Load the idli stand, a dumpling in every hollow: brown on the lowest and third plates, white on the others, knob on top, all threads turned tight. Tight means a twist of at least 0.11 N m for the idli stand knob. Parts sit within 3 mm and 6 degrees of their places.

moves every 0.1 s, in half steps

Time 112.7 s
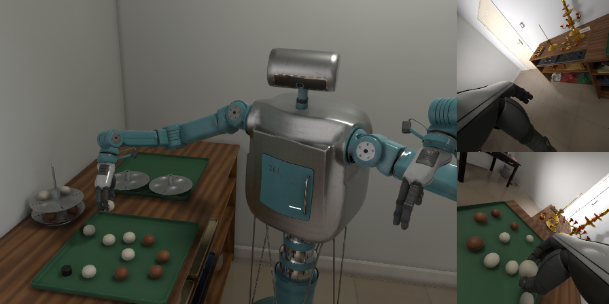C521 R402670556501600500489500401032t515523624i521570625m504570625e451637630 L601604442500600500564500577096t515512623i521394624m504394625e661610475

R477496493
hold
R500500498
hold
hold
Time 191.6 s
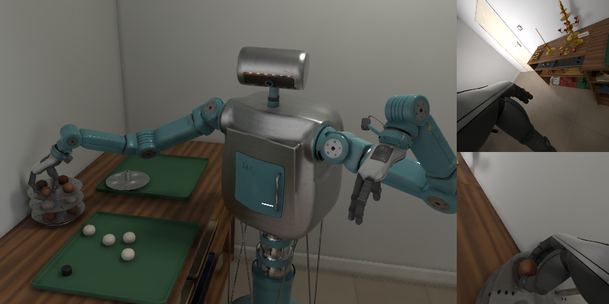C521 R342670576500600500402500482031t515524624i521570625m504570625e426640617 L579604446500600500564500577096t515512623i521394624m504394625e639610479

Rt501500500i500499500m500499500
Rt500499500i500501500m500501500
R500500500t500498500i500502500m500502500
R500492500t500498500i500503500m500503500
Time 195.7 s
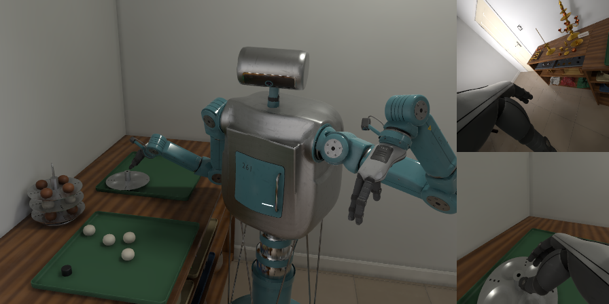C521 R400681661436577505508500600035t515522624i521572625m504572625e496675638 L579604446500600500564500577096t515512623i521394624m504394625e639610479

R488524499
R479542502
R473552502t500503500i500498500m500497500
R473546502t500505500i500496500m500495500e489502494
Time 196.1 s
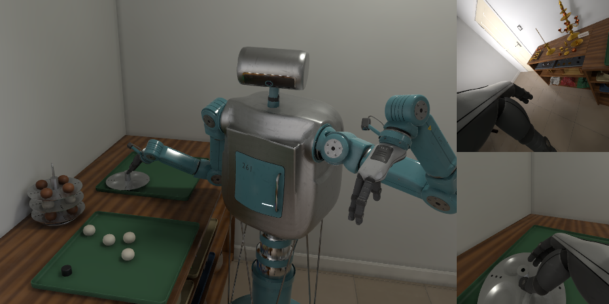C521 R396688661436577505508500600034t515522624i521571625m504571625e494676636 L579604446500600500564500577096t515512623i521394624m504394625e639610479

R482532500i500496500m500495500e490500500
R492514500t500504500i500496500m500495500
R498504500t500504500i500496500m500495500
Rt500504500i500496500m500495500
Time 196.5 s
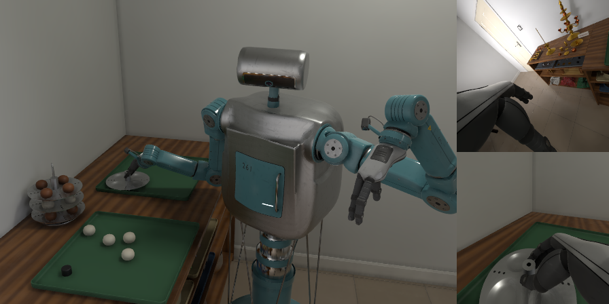C521 R394693661436577505508500600023t516527624i521566625m504565625e493676636 L579604446500600500564500577096t515512623i521394624m504394625e639610479

Rt499504500i500495500m500499500
R500502500t500503499i500498499m500499499
Rt501511497i500494498m500496498
Rt502519493i499489496m500493497
R500500500t501515495i499491497m500494498
Rt501514496
R500496500t501515496i500491497m501493498
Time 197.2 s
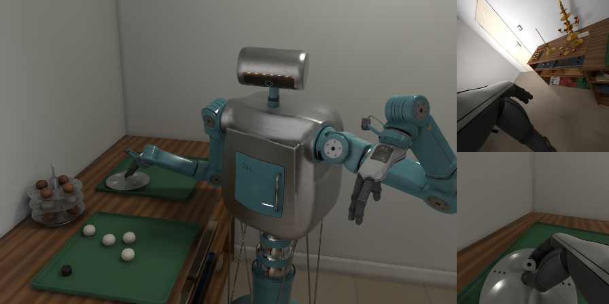C521 R394693661436577505508500600018t516530624i521564625m504563625e493676636 L579604446500600500564500577096t515512623i521394624m504394625e639610479

R500484500t501514496i500491498m501494498
R498464500i500492498
R490434492t501516495i499490497
R478410481500496500500t501517495m500493498e446490515
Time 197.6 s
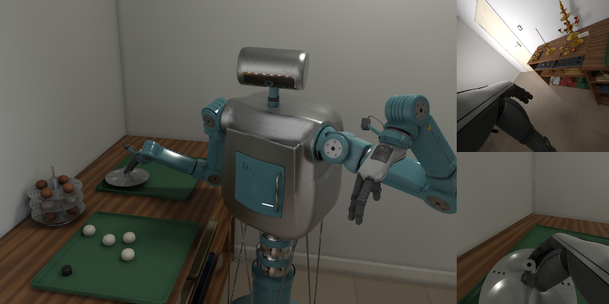C521 R393686661436577505508500600018t516530624i521563625m504563625e490676637 L579604446500600500564500577096t515512623i521394624m504394625e639610479

R459404464500492500500t502520493i499488496m500492497e423484514
R445410453500490498500t502521493e407480506
R434418445500488498500e398476498
R429426441500486498500t502520493e399470494
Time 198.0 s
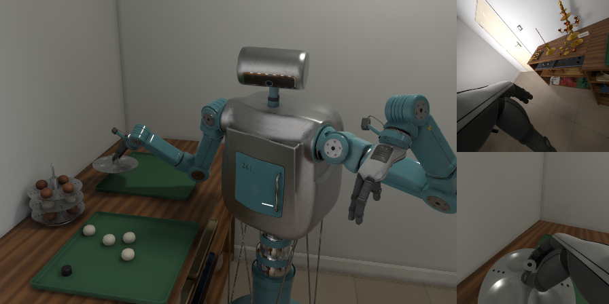C521 R383667652437577501501500600018t515530624i521563625m504563625e472672638 L579604446500600500564500577096t515512623i521394624m504394625e639610479

R429428439500486498500e402464489
R429428439500486500500e405456485
R427428439498484500500e410450482
R428430437498484498500e415444477
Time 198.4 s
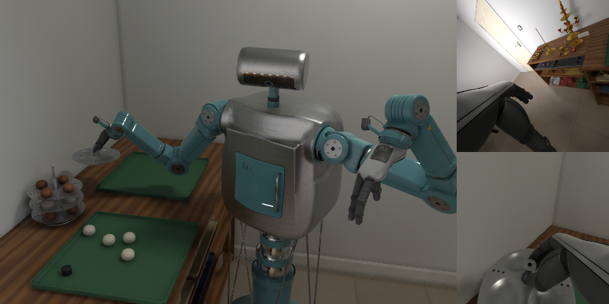C521 R367652639438578494491500600017t516531624i521563625m504563625e452663635 L579604446500600500564500577096t515512623i521394624m504394625e639610479

R430430438500486498500e420440474
R431434434500486500500e426438472
R437442425500482500500
R445450412500480498500
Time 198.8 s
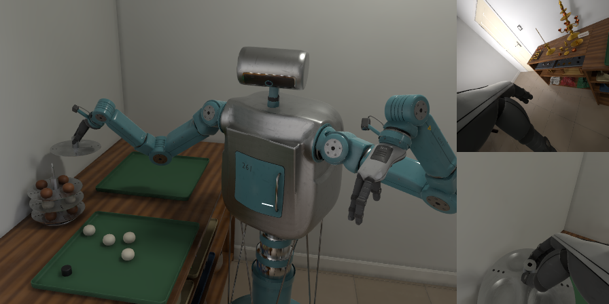C521 R354640627440579489482500598017t516531624i521563625m504563625e436650629 L579604446500600500564500577096t515512623i521394624m504394625e639610479

R459466399500478498500
R471482389500478500500
R482496387500478500500
R488502395498480498500
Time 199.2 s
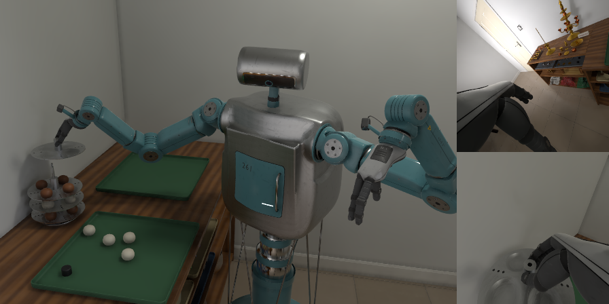C521 R346635605443580481468499595017t516531624i521563625m504563625e429644618 L579604446500600500564500577096t515512623i521394624m504394625e639610479

R495504419498484498500e491492465
R497502448500488500500e496496481
R499500477
R500500492
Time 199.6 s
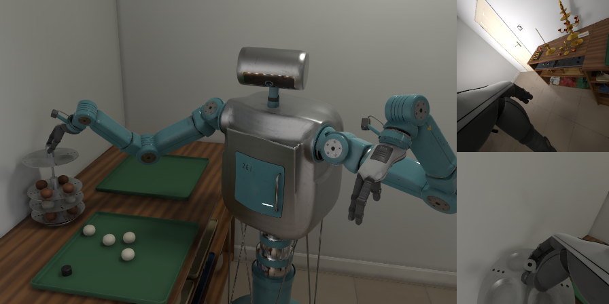C521 R345635590447581476458500591017t516531624i521563625m504563625e428643612 L579604446500600500564500577096t515512623i521394624m504394625e639610479

hold
hold
hold
R502508500502498500500
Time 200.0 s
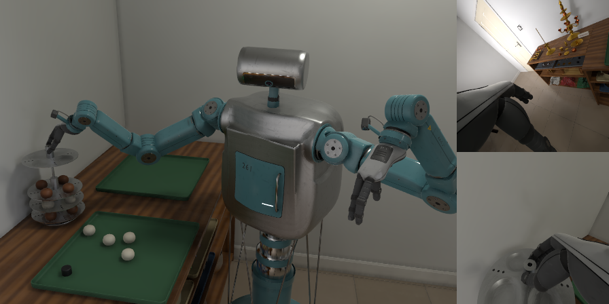C521 R345635590447581475458500591017t516531624i521563625m504563625e428643612 L579604446500600500564500577096t515512623i521394624m504394625e639610479

R502520500
R502528500502498500500
R502528500
R502524500502500500500
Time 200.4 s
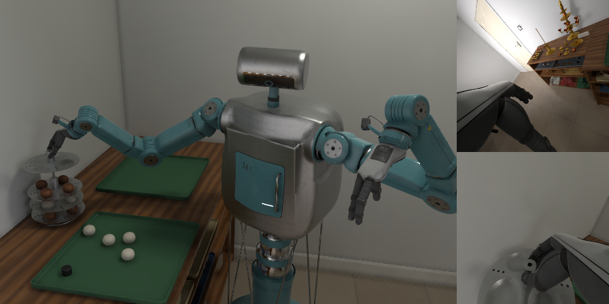C521 R345641590447581476456498590017t516531624i521563625m504563625e430646613 L579604446500600500564500577096t515512623i521394624m504394625e639610479

R500516500
R500510500
hold
hold
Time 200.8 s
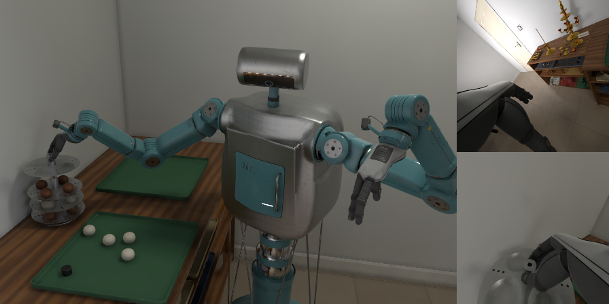C521 R345643590447581476457498590017t516531624i521563625m504563625e431647613 L579604446500600500564500577096t515512623i521394624m504394625e639610479

hold
R500512500
R500528500
R502544500
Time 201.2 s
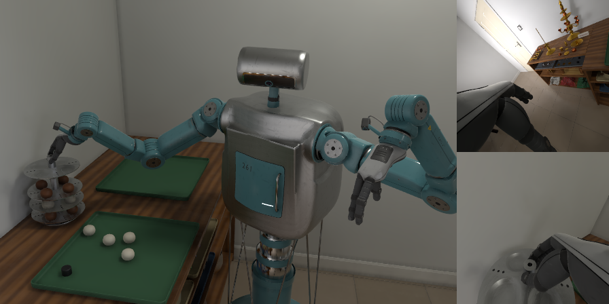C521 R345645590447581476457498590017t516531624i521563625m504563625e432649614 L579604446500600500564500577096t515512623i521394624m504394625e639610479

R502550500
R500540500
R500526500t501515495i500490497m500493497
R500512500t500505499i500497499m500498499e503502507
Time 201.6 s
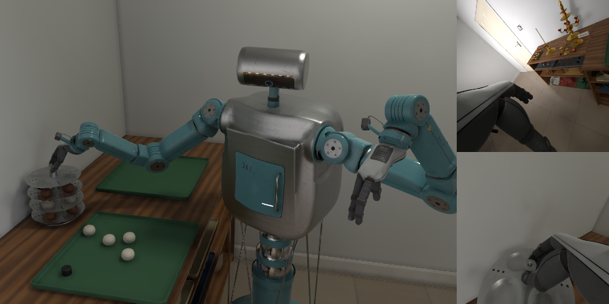C521 R345654590447581476457498590017t516531624i521563625m504563625e435653615 L579604446500600500564500577096t515512623i521394624m504394625e639610479

Rt500499500i500501500m500501500
R500500500t500499500i500502500m500502500
Rt500499500i500502500m500502500
Rt500498500i500502500m500502500
R504498501t500495500i500505500m500506500
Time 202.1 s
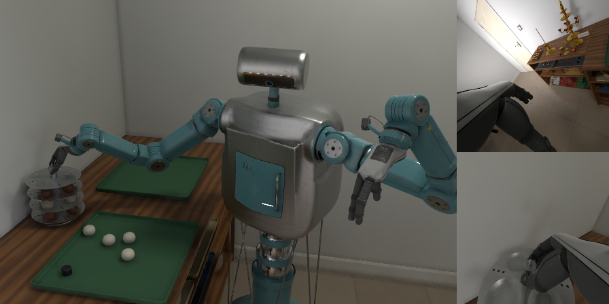C521 R345655590446581476457498590023t515528624i521566625m504566625e435652615 L579604446500600500564500577096t515512623i521394624m504394625e639610479

R515492505t500491500i500509500m500509500
R528484510
R550470513500496498500
R566462508501488496500
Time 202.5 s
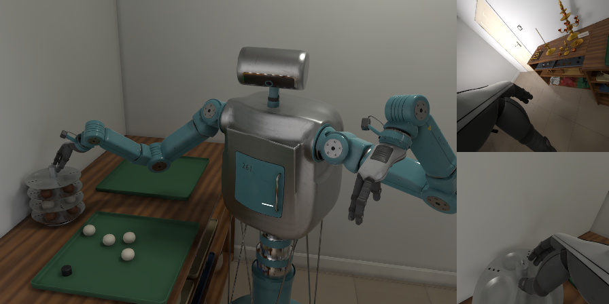C521 R351652591447581476456498590039t515520624i521575625m504574625e436654618 L579604446500600500564500577096t515512623i521394624m504394625e639610479

R552468479504478493500
R524480448506468489500t500497500i500502500m500502500
R511494433509462488500m500503500e484484488
R513504433508462490500
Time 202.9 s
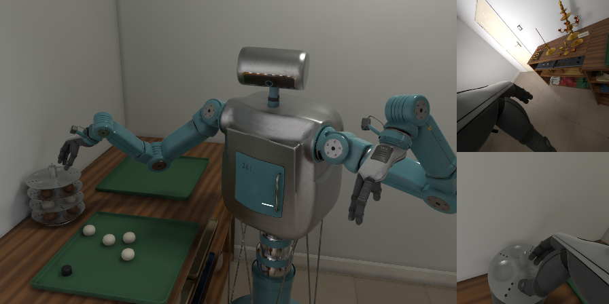C521 R359647583458586469438498579043t515518624i521576625m504576625e435653618 L579604446500600500564500577096t515512623i521394624m504394625e639610479

R524512438508462490500
R534520440508462490500
R541524443510462492500
R548528449510462492500
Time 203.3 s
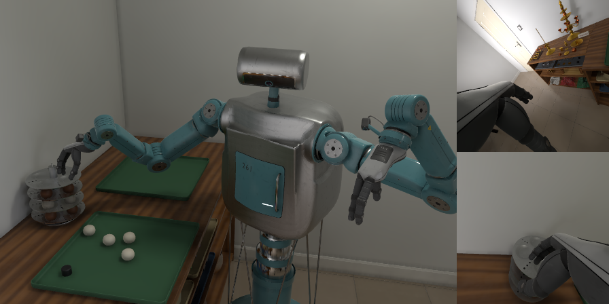C521 R366651570473590466419498559045t515517624i521577625m504578626e436654617 L579604446500600500564500577096t515512623i521394624m504394625e639610479

R555532453510462492500
R559536454512462492500e514514511
R563538454511462494500e513512513
R563536456511462494500
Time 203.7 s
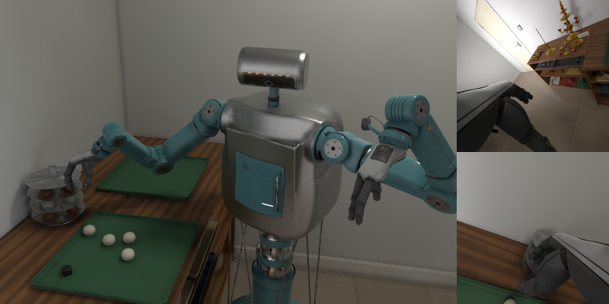C521 R379658560486594469406498534045t515517624i521577625m504578626e438657618 L579604446500600500564500577096t515512623i521394624m504394625e639610479

R565538455511462494500
R565538455513462495500
R565538455513462497500
R565536455513462499500
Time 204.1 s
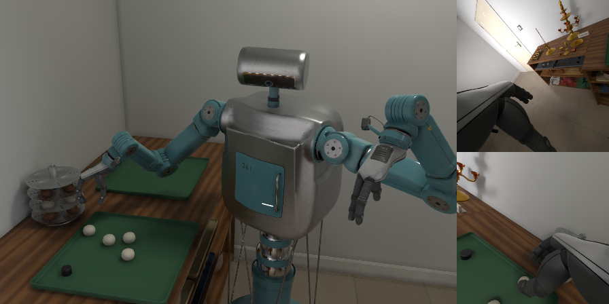C521 R391665552496597475401499511045t515517624i521577625m504578626e441659619 L579604446500600500564500577096t515512623i521394624m504394625e639610479

R565538455513462499500
R568538453514462501500
R568538453514462501500
R566536453512462501500
